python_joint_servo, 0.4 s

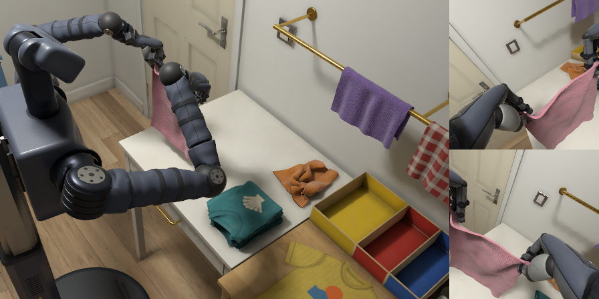R joints 71 7 -55 107 39 -97 62, 510 96 1155, 6 23 -97, 95 27 13, 0, tips 15 39 125, 18 52 126, 3 48 126, -13 47 121, -28 49 109. L joints 54 78 -33 128 72 -72 52, 481 292 1155, 14 -22 -97, -99 -3 -13, 0, tips 16 -39 125, 25 -50 126, 4 -48 125, -12 -47 122, -28 -49 109. Torso joints 747. Base. Camera -63 -990 2095, 40 60 -69, 86 -50 6
right.servo_j([1.233, 0.114, -0.956, 1.867, 0.680, -1.699, 1.088])
right.gripper.move(0.000)
right.move_thumb(0.015, 0.039, 0.125)
right.move_index(0.018, 0.052, 0.126)
right.move_middle(0.003, 0.048, 0.126)
right.move_ring(-0.013, 0.047, 0.121)
right.move_little(-0.028, 0.049, 0.109)
left.servo_j([0.936, 1.369, -0.581, 2.238, 1.253, -1.257, 0.913])
left.gripper.move(0.000)
left.move_thumb(0.016, -0.039, 0.125)
left.move_index(0.025, -0.050, 0.126)
left.move_middle(0.004, -0.048, 0.125)
left.move_ring(-0.012, -0.047, 0.122)
left.move_little(-0.028, -0.049, 0.109)
torso.move(0.747)
base.move(0.000, 0.000, 0.000)

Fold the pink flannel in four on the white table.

right.servo_j([1.392, -0.002, -1.166, 1.752, 0.853, -1.641, 1.343])
right.move_thumb(0.018, 0.064, 0.114)
right.move_index(0.019, 0.036, 0.120)
right.move_middle(0.005, 0.041, 0.122)
left.servo_j([0.837, 1.714, -0.633, 2.178, 1.590, -1.032, 0.672])
left.move_thumb(0.018, -0.064, 0.114)
left.move_index(0.019, -0.036, 0.120)
left.move_middle(0.005, -0.044, 0.122)
